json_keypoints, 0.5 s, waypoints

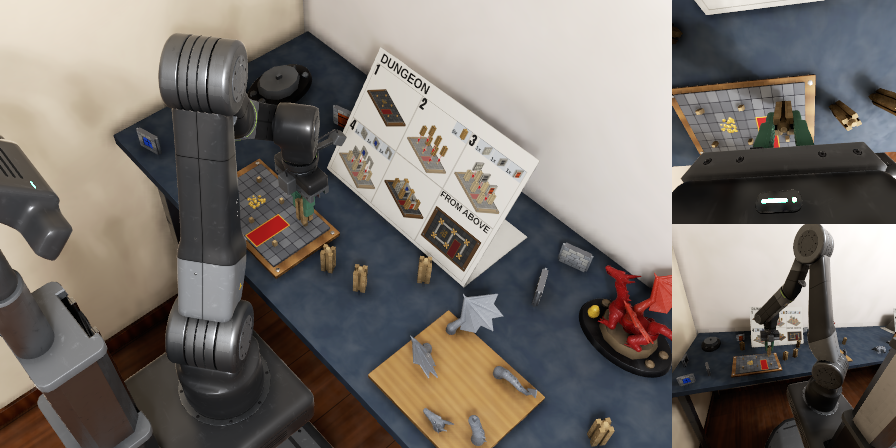R 399 181 81, 0 0 -100, -2 -100 0, 23. Base. Camera -191 -606 1271, 40 47 -79, 75 -66 -1
{"arm": {"points": [399.1, 181.0, 201.3, 399.4, 202.8, 81.3, 398.5, 159.4, 81.3]}, "base": [0.0, 0.0, 0.000]}

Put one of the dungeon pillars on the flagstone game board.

{"arm": {"points": [400.3, 181.6, 192.9, 400.2, 191.6, 72.9, 399.9, 171.6, 72.9]}, "base": [0.2, -0.1, 0.000]}
